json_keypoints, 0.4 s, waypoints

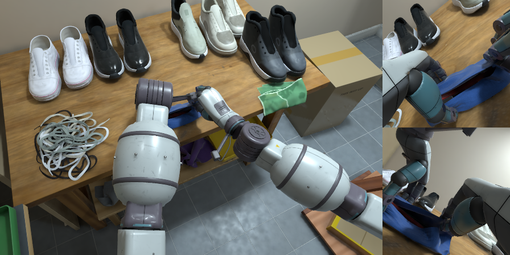R 802 -41 823, 75 10 -65, 64 9 76, 0, tips 21 47 154, 30 64 155, 5 60 154. L 820 88 785, -6 1 -100, -100 8 6, 67, tips 21 -14 153, 30 -101 155, 6 -102 154. Base. Camera 310 220 1495, 50 -25 -83, -43 -90 1
{"right": {"points": [712.0, -53.8, 900.9, 796.0, -42.3, 815.4, 808.9, -40.5, 830.6], "thumb": [20.6, 47.0, 154.3], "index": [29.9, 63.9, 155.3], "middle": [5.3, 60.1, 154.2]}, "left": {"points": [827.2, 87.1, 904.9, 776.7, 91.4, 787.7, 863.5, 84.9, 782.5], "thumb": [21.4, -13.7, 153.5], "index": [30.1, -100.7, 154.6], "middle": [5.8, -102.0, 154.1]}, "base": [0.0, 0.0, 0.000]}

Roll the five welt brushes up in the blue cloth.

{"right": {"points": [712.2, -54.0, 900.5, 796.1, -42.3, 815.0, 809.0, -40.6, 830.2], "thumb": [23.1, 66.4, 147.8], "index": [29.1, 51.0, 150.4], "middle": [6.6, 55.0, 152.2]}, "left": {"points": [844.3, 85.3, 906.8, 790.7, 89.6, 794.1, 858.9, 84.5, 782.7], "thumb": [21.8, -23.8, 153.0], "index": [29.7, -92.8, 154.1], "middle": [5.8, -98.1, 154.2]}}
